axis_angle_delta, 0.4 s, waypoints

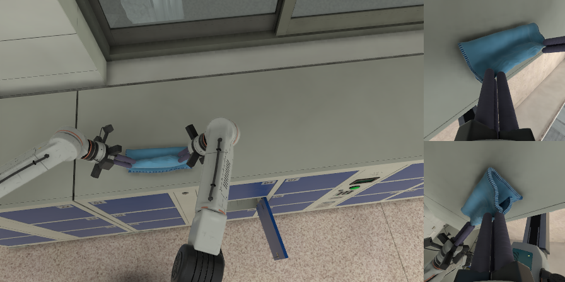R 711 -276 1069, -7 57 -82, 9 -82 -57, 9. L 683 -95 1065, 7 -57 -82, 10 -81 57, 9. Camera 343 -408 2153, 37 3 -93, 6 -100 0

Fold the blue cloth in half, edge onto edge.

right position: -0.7 -0.3 0.1; rotation: 0.04 0.08 1.00 1.0; gripper: 0.0
left position: -0.1 -0.1 0.2; rotation: 0.06 0.05 1.00 1.0; gripper: 0.4
